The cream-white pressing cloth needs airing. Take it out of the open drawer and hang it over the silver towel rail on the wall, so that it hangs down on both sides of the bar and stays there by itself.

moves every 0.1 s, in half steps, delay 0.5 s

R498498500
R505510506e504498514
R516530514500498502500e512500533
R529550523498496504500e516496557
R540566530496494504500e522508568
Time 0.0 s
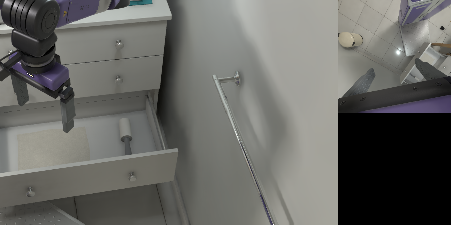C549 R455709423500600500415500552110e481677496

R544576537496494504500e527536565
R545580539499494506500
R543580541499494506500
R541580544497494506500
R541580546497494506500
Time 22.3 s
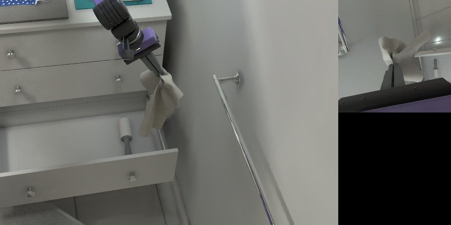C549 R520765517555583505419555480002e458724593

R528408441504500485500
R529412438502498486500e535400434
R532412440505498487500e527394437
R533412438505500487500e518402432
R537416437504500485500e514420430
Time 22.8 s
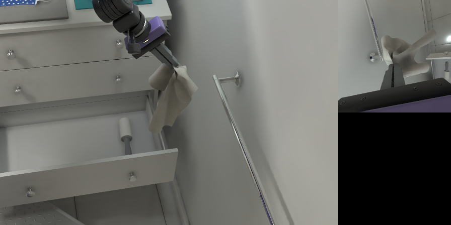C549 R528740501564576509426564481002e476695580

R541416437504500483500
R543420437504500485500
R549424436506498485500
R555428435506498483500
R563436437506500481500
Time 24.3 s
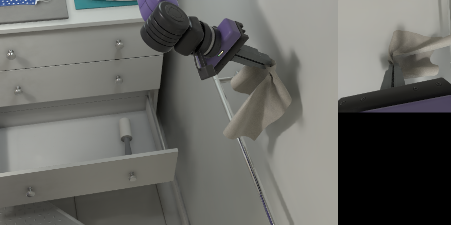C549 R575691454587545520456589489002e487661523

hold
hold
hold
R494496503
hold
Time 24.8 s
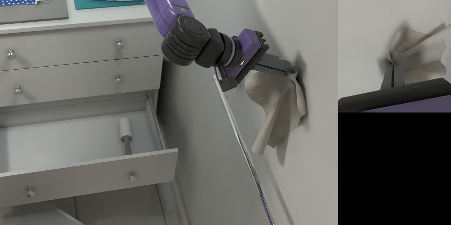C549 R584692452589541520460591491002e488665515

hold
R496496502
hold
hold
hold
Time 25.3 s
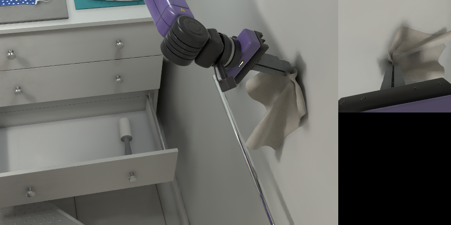C549 R584692452589541520460591491002e488665516

hold
hold
hold
R498520500
R498546500
R500566502
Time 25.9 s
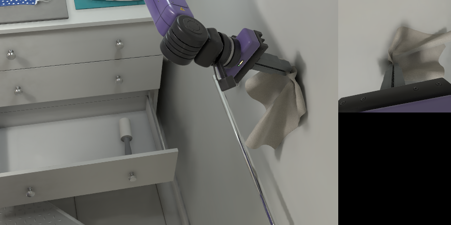C549 R584692452589541520460591491002e488665516

R498576502
R492582501
R486580498
R471574493502500498500
R457568491502500496500
R446560488
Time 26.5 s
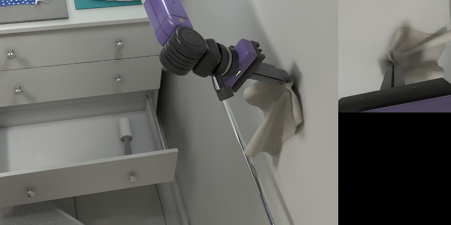C549 R584703452589541520460591491002e489672516

R440556489502498496500e500516484
R438554485501498494500e495494474
R440556487501500494500e495494472
R442558488501500494500e497512470
R444560488501500492500e494512464
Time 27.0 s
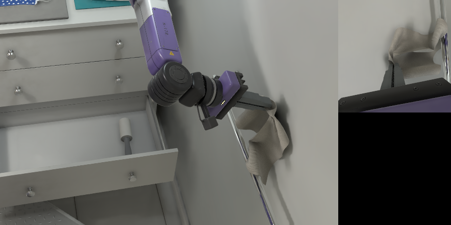C549 R577725450590539520462592491002e491682516

R451564489503500492500e493522456
R461568490503498492500
R473574493503498490500
R488578499503500488500
R504574504503502488500
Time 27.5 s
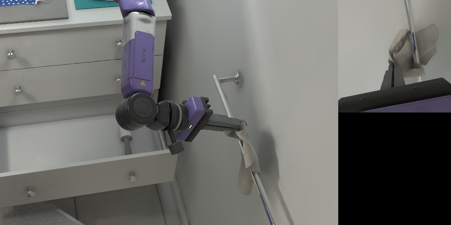C549 R561741447592534521467594492002e490683509

R517570504503502490500
R517554504501500492500
R512536503501500494500
R506516503
hold
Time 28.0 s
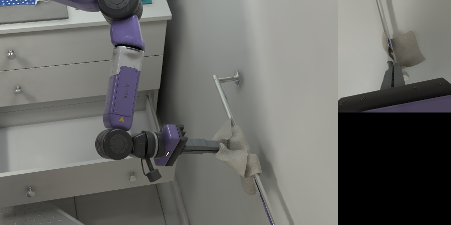C549 R554760445594525522476597494002e488695501

hold
hold
hold
hold
R498496500
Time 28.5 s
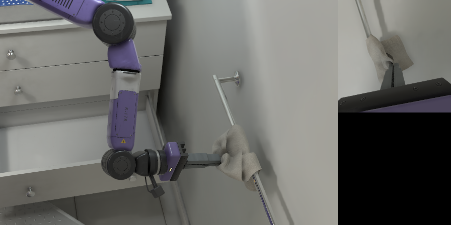C549 R558773446596518523483598496002e485707497

hold
hold
hold
hold
hold
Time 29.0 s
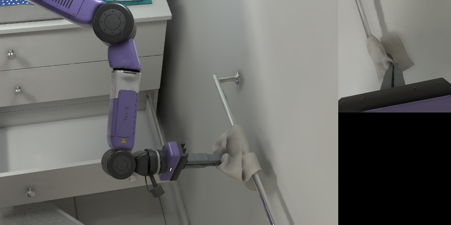C549 R558773446596518522482598496002e486707497

hold
hold
hold
hold
hold
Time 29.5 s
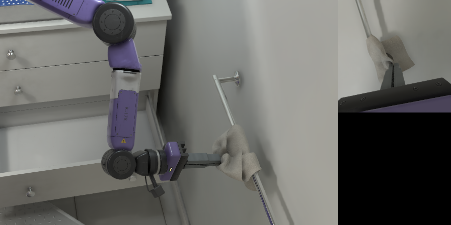C549 R558773446596518522482598496002e486707497

R498496500500500500540
R498498500500500500540
R498500500500500500540
R498500500500500500520
hold
R498500500
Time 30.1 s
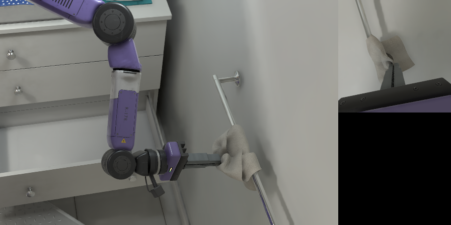C549 R558773446596518522482598496002e486707497

R496500500500500500511
R482496498498500502500
R465490494497500506523
R444486488497500512500
R428484484496500517525e504464496
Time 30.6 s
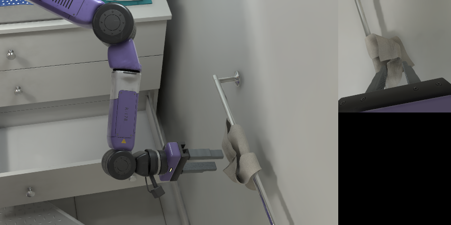C549 R558774446596518523482598496044e486707497

R422482483496500519500e504462496
R424484482496500519511e501464492
R440488487498498514500e499474490
R461490490499498508500e497482488
R479496496e497494494
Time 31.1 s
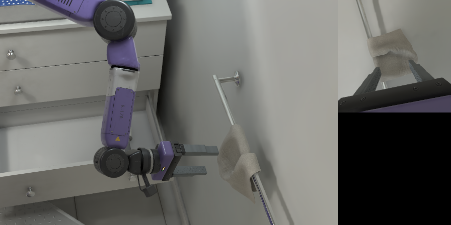C549 R549773444594526522475597494088e486703497

R492496499
hold
hold
hold
hold
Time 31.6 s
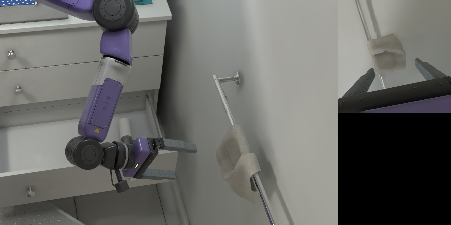C549 R534769440590538521463593492110e486696495

hold
hold
hold
hold
hold
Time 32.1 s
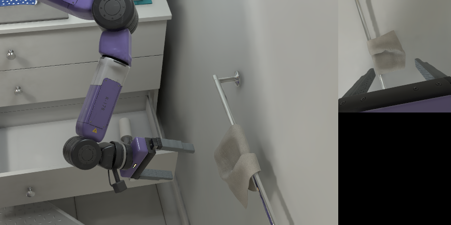C549 R534770440590538521463593492110e486697495

hold
hold
hold
hold
hold
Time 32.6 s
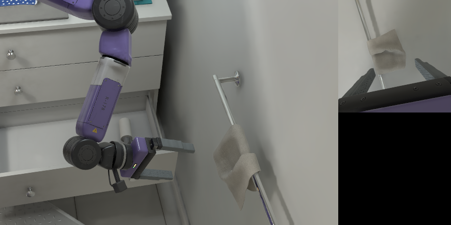C549 R534770440590538521463593492110e486697495

hold
hold
hold
hold
hold
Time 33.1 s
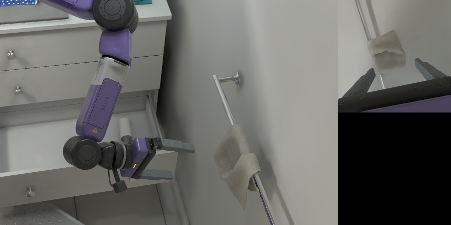C549 R534770440590538521463593492110e486697495

hold
hold
hold
hold
hold
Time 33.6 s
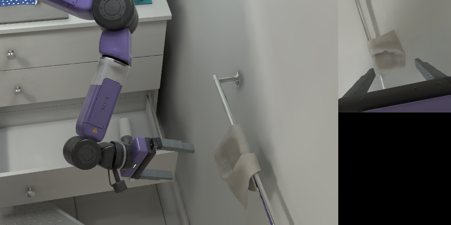C549 R534770440590538521463593492110e486697495

done
